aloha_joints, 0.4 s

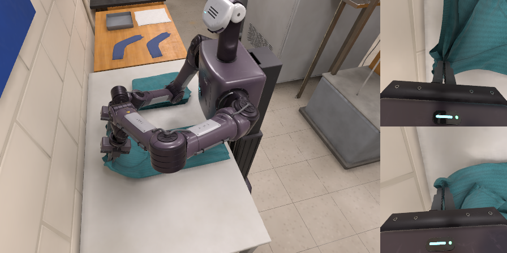R joints 27 6 -33 104 27 -103 96, 568 -81 152, 43 0 -90, -90 0 -43, 4. L joints 107 28 -113 101 -65 -12 72, 568 97 152, 43 0 -90, -90 0 -43, 3. Torso joints 768. Base. Camera 363 689 987, -15 -63 -76, -97 24 -1
[1.871, 0.484, -1.968, 1.756, -1.135, -0.211, 1.255, 0.03, 0.466, 0.109, -0.573, 1.820, 0.478, -1.796, 1.674, 0.04, 0.768, 0.000, 0.000, 0.000]

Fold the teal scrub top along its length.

[1.945, 0.531, -1.961, 1.953, -1.176, -0.323, 1.389, 0.01, 0.454, 0.219, -0.662, 1.997, 0.497, -1.811, 1.766, 0.02, 0.768, 0.000, 0.000, 0.000]
